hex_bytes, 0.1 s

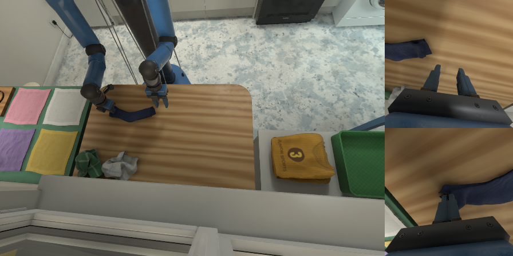R -571 856 416, -12 99 3, 95 12 -30, 4. L -255 789 402, -2 97 -24, 100 0 -8, 41. Base. Camera 1028, -11 94 32, 99 12 0

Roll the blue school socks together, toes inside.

8017FB7FC8187FF800FFF800800800800800800917800800800
